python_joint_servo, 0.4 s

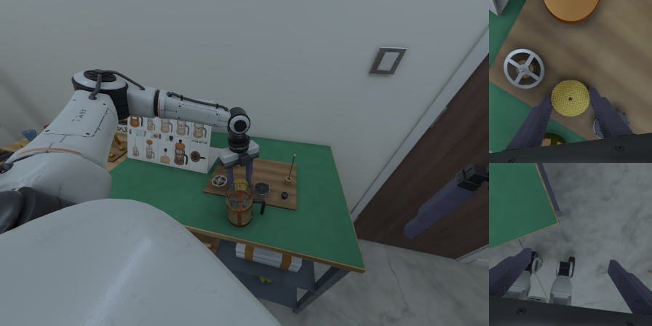R joints 115 34 -93 101 -67 97 -112, 422 -128 235, 0 0 -100, 0 -100 0, 128. L joints 109 64 -124 103 95 -72 107, 441 359 28, 0 -1 -100, 95 -32 0, 61. Torso joints 366. Base. Head 42 40. Camera 133 57 492, 57 51 -64, 67 -74 0
right.servo_j([2.009, 0.588, -1.625, 1.763, -1.175, 1.685, -1.953])
right.gripper.move(0.128)
left.servo_j([1.908, 1.113, -2.165, 1.797, 1.658, -1.252, 1.876])
left.gripper.move(0.061)
torso.move(0.366)
base.move(0.000, 0.000, 0.000)
head.move(0.736, 0.699)

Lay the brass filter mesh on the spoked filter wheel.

right.servo_j([2.009, 0.586, -1.625, 1.763, -1.175, 1.686, -1.952])
left.servo_j([1.966, 1.170, -2.140, 1.819, 1.673, -1.339, 1.844])
left.gripper.move(0.057)
head.move(0.733, 0.700)
